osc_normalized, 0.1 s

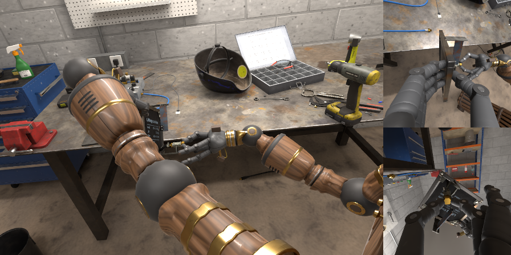R 701 -114 70, 77 63 -10, -64 77 2, 11, tips 0 -14 145, 23 79 145, 0 14 146, -23 78 145. L 770 -3 229, 14 -58 -81, -85 -49 21, 7, tips 0 15 145, 23 -7 146, 0 -10 147, -23 -9 147. Camera 196 308 596, 61 -55 -57, -72 -69 -10

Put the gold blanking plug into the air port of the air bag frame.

[0.008, 0.012, 0.000, 0.000, 0.000, 0.002, 1.00, 0.000, 0.000, 0.000, 0.000, 0.000, 0.000, 0.000, 0.000, 0.000, 0.000, 0.000, 0.000, 0.006, 0.013, 0.000, 0.000, 0.000, 0.002, 1.00, 0.000, 0.000, 0.000, 0.000, 0.000, 0.000, 0.000, 0.000, 0.000, 0.000, 0.000, 0.000]
